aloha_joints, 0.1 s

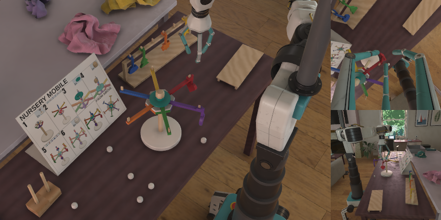R joints 96 63 -90 118 -87 93 51, 411 -230 296, 2 -1 -100, -100 -7 -2, 46, tips 0 -30 200, 26 15 199, -26 15 200. Torso joints 403. Base. Camera -123 904 1574, 31 -52 -79, -86 -50 -1
[1.677, 1.107, -1.574, 2.058, -1.523, 1.615, 0.884, 0.27, 0.000, -0.030, 0.200, 0.026, 0.015, 0.199, -0.026, 0.015, 0.200, 0.403, 0.000, 0.000, 0.000]

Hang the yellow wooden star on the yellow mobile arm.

[1.646, 1.175, -1.577, 1.924, -1.565, 1.596, 0.733, 0.27, 0.000, -0.029, 0.199, 0.026, 0.015, 0.200, -0.025, 0.015, 0.200, 0.403, 0.000, 0.000, 0.000]
